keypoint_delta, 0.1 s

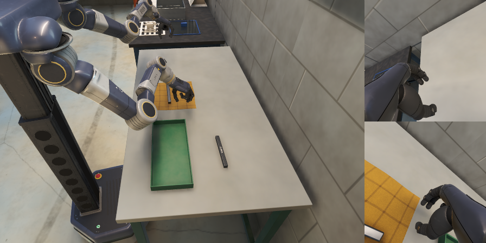R -4 703 917, 0 100 0, 100 -1 7, 38, tips 15 20 124, 24 74 126, 6 73 125, -10 40 66, -21 39 60. L -114 610 1487, 0 100 0, -90 0 -44, 54, tips 15 -12 124, 24 -81 125, 6 -81 125, -10 -41 66, -22 -39 60. Base. Camera 1630, -1 68 73, 100 1 0

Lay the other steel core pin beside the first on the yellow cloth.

R528502453499499498499499498t500500500i500500500m500500500r500500500l500500499 L500500500504500502496500498t500500500i500500500m500500500r500500500l501500500 B500500500
